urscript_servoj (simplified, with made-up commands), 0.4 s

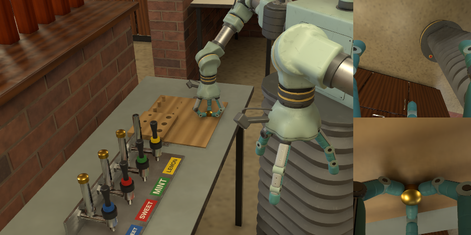R joints 92 120 -140 115 -131 56 -4, 81 -550 0, 0 0 -100, -100 9 0, 24, tips 0 -21 132, 17 9 132, -18 10 132. L joints 102 48 -80 120 -118 128 -61, 399 213 354, 0 0 -100, 0 -100 0, 142, tips 0 82 147, 71 -41 147, -71 -41 147. Torso joints 461. Base. Camera 862 665 849, -40 -76 -51, -87 50 -6
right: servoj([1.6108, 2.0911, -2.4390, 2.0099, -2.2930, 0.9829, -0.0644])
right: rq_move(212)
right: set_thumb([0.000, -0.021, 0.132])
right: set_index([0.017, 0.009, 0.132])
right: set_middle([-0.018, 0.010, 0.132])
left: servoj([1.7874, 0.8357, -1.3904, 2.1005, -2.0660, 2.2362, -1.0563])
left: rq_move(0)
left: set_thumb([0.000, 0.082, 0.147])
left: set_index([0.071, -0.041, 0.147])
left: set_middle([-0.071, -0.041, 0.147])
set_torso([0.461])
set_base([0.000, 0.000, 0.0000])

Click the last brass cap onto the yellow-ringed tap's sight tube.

right: servoj([1.5660, 2.0917, -2.3575, 2.0549, -2.2860, 1.0314, -0.0635])
right: rq_move(240)
right: set_thumb([0.000, -0.015, 0.129])
right: set_index([0.007, 0.004, 0.126])
right: set_middle([-0.008, 0.005, 0.126])
set_base([0.000, 0.000, 0.0002])
